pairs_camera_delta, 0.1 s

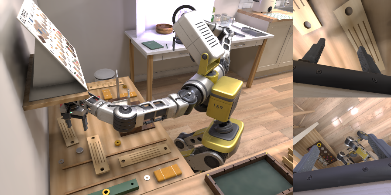R 249 -340 1477, -1 83 56, 100 -1 4, 110. L -333 140 1019, -2 82 57, -97 -14 17, 74. Base. Camera 1539, 2 -83 -56

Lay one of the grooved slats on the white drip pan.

R: position x=+0 y=+0 z=+0 | L: position x=-9 y=+0 z=-1 rotation rx=-0.4 ry=-7.2 rz=-4.8 | base forward=+0 left=+0 turn_left=+0.0
